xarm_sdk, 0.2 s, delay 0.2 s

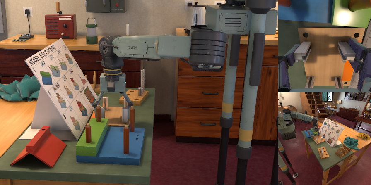R 563 104 44, 0 0 -100, 100 -3 0, 97. Base. Camera 485 1316 510, -1 -95 -30, -100 1 1
arm.set_servo_cartesian([562.7, 103.6, 44.1, -179.8, -0.1, 88.5])
arm.set_gripper_position(690)
base.move(0.0, 0.0, 0.0)

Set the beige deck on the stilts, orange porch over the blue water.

arm.set_servo_cartesian([562.9, 114.9, 122.3, -180.0, 0.2, 68.6])
arm.set_gripper_position(614)
base.move(-0.1, 0.0, 0.0)
